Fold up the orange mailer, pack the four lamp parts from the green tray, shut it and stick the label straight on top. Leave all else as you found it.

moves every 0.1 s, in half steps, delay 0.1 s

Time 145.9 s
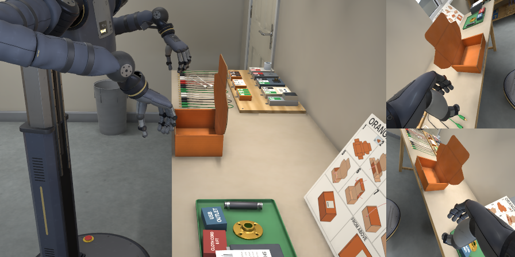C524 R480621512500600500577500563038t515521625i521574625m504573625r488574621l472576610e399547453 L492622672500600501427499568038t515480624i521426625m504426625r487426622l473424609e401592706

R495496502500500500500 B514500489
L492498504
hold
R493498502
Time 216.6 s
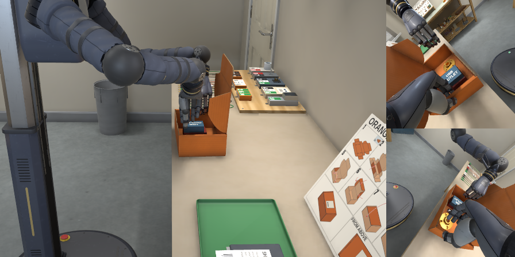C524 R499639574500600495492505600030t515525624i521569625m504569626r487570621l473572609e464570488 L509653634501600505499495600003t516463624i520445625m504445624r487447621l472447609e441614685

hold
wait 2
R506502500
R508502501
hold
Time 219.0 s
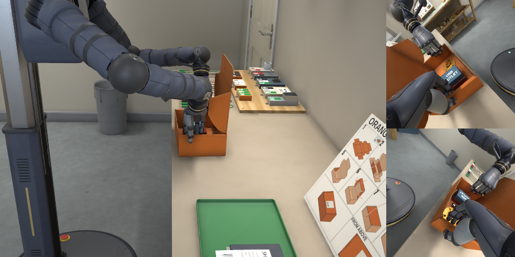C524 R503653574501600495487505599019t515530624i521564626m504563626r487566621l472566609e466576493 L509653634501600505499495600003t516463624i520445625m504445624r487447621l472447609e441614685

Rt500504500i500494500m500494500r500496500l500494500
Rt500504500i500494500m500494500r500496500l500494500
Rt500505500i500494500m500494500r500496500l500494500
Rt500505500m500499499r500496500l500494500
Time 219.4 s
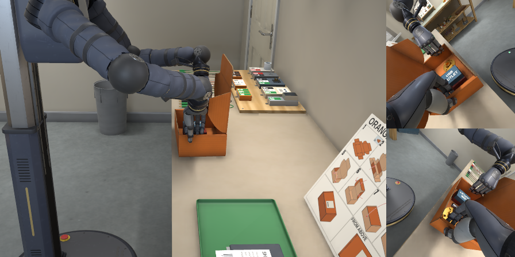C524 R503653574501600495487505599008t515534625i521558626m504557626r487561621l472559610e466576493 L509653634501600505499495600003t516463624i520445625m504445624r487447621l472447609e441614685

Rt501509497i499495498m500496498r500490500l500494500
Rt503526488i499486493m501492495
Rt505539478i498478489m501487493
Rt506541475i498477488m501486493r502492497l501498499
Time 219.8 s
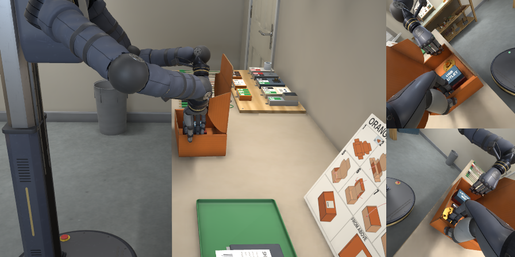C524 R503653574501600495487505599005t516536624i522555625m504556626r486555622l472552610e466576493 L509653634501600505499495600003t516463624i520445625m504445624r487447621l472447609e441614685

Rt506541475i497477488l501497499
Rr502491496
Rm501486493r501492496
Rt505541476
R503504499 Lt503468484i500518492m501508496r501504498
R503510499 L499512502t501488496i500506498m500503499r500501500
R503518499 L500502500500500500500t500501500i498499500m500499500r500499500l500499500
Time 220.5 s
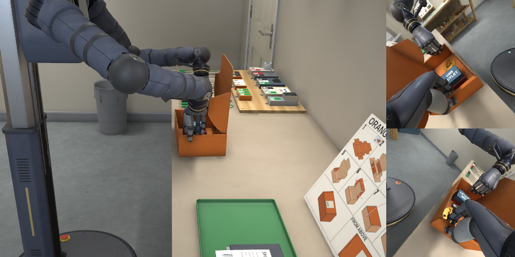C524 R503653574501600495486505599003t516537624i522555625m505555625r487554622l472551609e466577493 L510653634501600505499495600004t517464624i526445625m504446624r487447621l472447609e441614685

R503522499 L498500499t499501500i495498500m500498500r500497500l500497500
R501526498 Lt500502500i499497500m500497500r500496500l500496500
R501526496 Lt500503500i499496500m500496500r500496500l500495500
R501526496t505542475i497478489r501494498 L504500499t500511500i499488500m500488501r500487500l499485500
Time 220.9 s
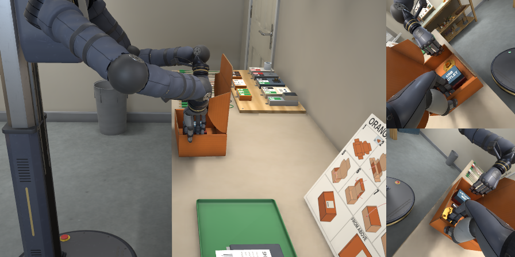C524 R503654575502600495487505599003t516536624i522554625m505554625r487553621l472551609e466577493 L509653634501600505499495600010t516467624i521441625m504443624r487443621l472444609e440614685

L504490499t499510500i500490500r500488500l500486500
L504478501t499506500
L504466506499498502500m500497500l501496500
L501460515497494503500r500499500
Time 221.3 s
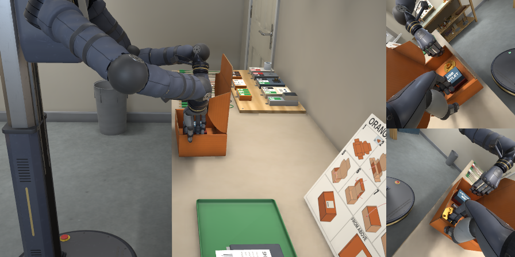C524 R503654575502600495487505599003t516536624i521555625m505554625r487554622l472551609e466577493 L509649634501600505499495600030t515476624i521431625m504431625r487431621l472430609e441614686

L493464532492484506500
L488472549489474509500
L492476559486470510500e461506529
L498476563484468509500
